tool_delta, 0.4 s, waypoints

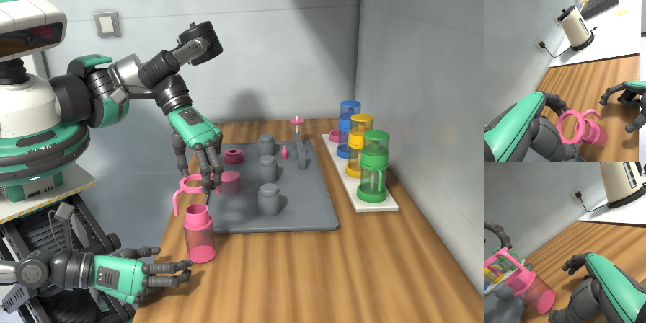R -162 470 618, 62 34 71, 76 0 -66, 74, tips 15 2 124, 24 91 125, 6 91 125, -10 40 66, -22 39 60. L -106 344 696, 0 100 0, -70 0 71, 56, tips 15 -11 124, 24 -82 125, 6 -81 125, -10 -42 57, -22 -41 51. Base. Camera 516, -2 41 91, 100 5 0

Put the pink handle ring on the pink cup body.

R500500500500499500501t500500500i500499500m500499500r500500500l500501500 L510499540500500500485t501481497i499511499m500509498r500500500l501501500 B499500500
